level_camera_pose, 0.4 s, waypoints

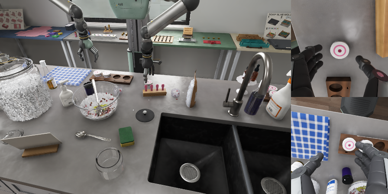R -422 541 1154, 0 100 0, 100 0 1, 78, tips 0 -50 145, 23 46 147, 0 46 147, -23 47 147. L 0 633 1039, 1 100 0, -29 0 -96, 83, tips 0 50 145, 23 -50 147, 0 -50 147, -23 -50 147. Base. Camera 1597, -2 62 79, 100 3 0
R394635539500600500600500501078t500500500i500500500m500500500r500500500 L500658510501600500471500404083t500500500i500500500m500500500r500500500 B500500500

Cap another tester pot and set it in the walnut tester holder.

L500668510501600500471500404073t500497500i500508500m500508500r500508500
